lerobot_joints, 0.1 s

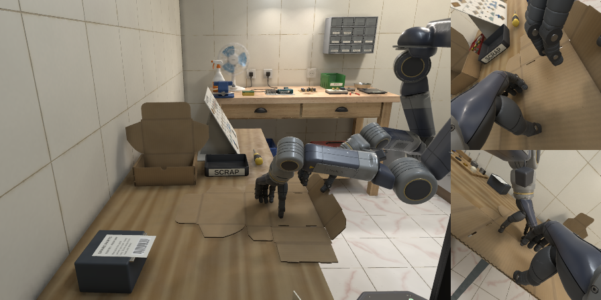R joints 25 -15 -59 112 -40 -47 30, 432 -9 873, 43 6 -90, 89 12 43, 54, tips 12 7 124, 21 75 125, 4 75 126, -12 75 122, -28 78 109. L joints -15 39 11 60 28 -85 -70, 551 18 817, 1 0 -100, -22 98 -1, 75, tips 16 -1 125, 21 -90 125, 4 -91 125, -12 -92 122, -27 -92 108. Torso joints 587. Base. Camera 699 874 1289, 0 -95 -32, -100 1 -1
{"right_j1.pos": 24.6, "right_j2.pos": -14.7, "right_j3.pos": -58.6, "right_j4.pos": 112.1, "right_j5.pos": -40.5, "right_j6.pos": -46.6, "right_j7.pos": 30.4, "right_grip.pos": 56, "right_thumb_x.pos": 12.5, "right_thumb_y.pos": 6.8, "right_thumb_z.pos": 123.8, "right_index_x.pos": 21.0, "right_index_y.pos": 75.3, "right_index_z.pos": 125.2, "right_middle_x.pos": 4.1, "right_middle_y.pos": 75.4, "right_middle_z.pos": 125.6, "right_ring_x.pos": -12.5, "right_ring_y.pos": 75.4, "right_ring_z.pos": 121.8, "right_little_x.pos": -27.7, "right_little_y.pos": 77.7, "right_little_z.pos": 109.1, "left_j1.pos": -15.2, "left_j2.pos": 38.9, "left_j3.pos": 10.6, "left_j4.pos": 59.6, "left_j5.pos": 28.4, "left_j6.pos": -84.9, "left_j7.pos": -70.5, "left_grip.pos": 78, "left_thumb_x.pos": 16.0, "left_thumb_y.pos": -0.9, "left_thumb_z.pos": 124.5, "left_index_x.pos": 21.1, "left_index_y.pos": -90.5, "left_index_z.pos": 125.4, "left_middle_x.pos": 4.4, "left_middle_y.pos": -90.8, "left_middle_z.pos": 124.8, "left_ring_x.pos": -12.5, "left_ring_y.pos": -92.1, "left_ring_z.pos": 121.6, "left_little_x.pos": -27.1, "left_little_y.pos": -92.3, "left_little_z.pos": 108.0, "t1.pos": 587.1, "forward.pos": 0.0, "left.pos": 0.0, "turn_left.pos": 0.0}

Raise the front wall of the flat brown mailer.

{"right_j1.pos": 21.6, "right_j2.pos": -22.2, "right_j3.pos": -54.6, "right_j4.pos": 113.9, "right_j5.pos": -46.0, "right_j6.pos": -40.2, "right_j7.pos": 30.3, "right_grip.pos": 44, "right_thumb_x.pos": 15.5, "right_thumb_y.pos": 19.8, "right_thumb_z.pos": 123.8, "right_index_x.pos": 21.0, "right_index_y.pos": 75.4, "right_index_z.pos": 125.1, "right_middle_x.pos": 4.1, "right_middle_y.pos": 75.6, "right_middle_z.pos": 125.5, "right_ring_x.pos": -12.4, "right_ring_y.pos": 75.5, "right_ring_z.pos": 121.8, "right_little_x.pos": -27.7, "right_little_y.pos": 77.9, "right_little_z.pos": 109.1, "left_j1.pos": -15.0, "left_j2.pos": 38.5, "left_j3.pos": 10.7, "left_j4.pos": 58.4, "left_j5.pos": 28.4, "left_j6.pos": -84.1, "left_j7.pos": -71.2, "left_grip.pos": 78, "left_thumb_x.pos": 14.2, "left_thumb_y.pos": -2.6, "left_thumb_z.pos": 124.6, "left_index_x.pos": 21.1, "left_index_y.pos": -93.1, "left_index_z.pos": 125.3, "left_middle_x.pos": 3.5, "left_middle_y.pos": -92.4, "left_middle_z.pos": 125.7, "left_ring_x.pos": -12.5, "left_ring_y.pos": -92.0, "left_ring_z.pos": 121.6, "left_little_x.pos": -27.2, "left_little_y.pos": -93.9, "left_little_z.pos": 107.9, "t1.pos": 585.2, "forward.pos": 0.1, "left.pos": 0.1, "turn_left.pos": 0.0}
